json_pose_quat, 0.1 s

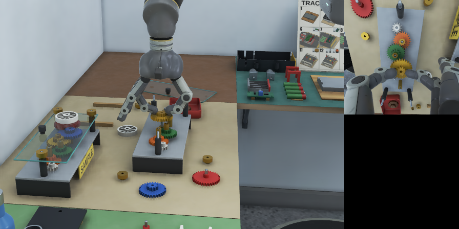R 583 206 101, 0 0 -100, 100 2 0, 19, tips 0 -23 158, 30 101 174, 0 19 160, -30 98 175. Base. Camera 400 1452 603, 11 -92 -37, -99 -13 1
{"arm": {"position": [0.583, 0.206, 0.101], "rotation": [0.000, -0.701, -0.713, -0.001], "gripper": 0.019, "thumb": [0.000, -0.023, 0.158], "index": [0.030, 0.101, 0.174], "middle": [0.000, 0.019, 0.160], "ring": [-0.030, 0.098, 0.175]}, "base": [0.000, 0.000, 0.000]}

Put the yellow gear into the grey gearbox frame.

{"arm": {"position": [0.582, 0.205, 0.094], "gripper": 0.004, "thumb": [0.000, -0.017, 0.155], "index": [0.030, 0.100, 0.174], "middle": [0.000, 0.010, 0.156]}}
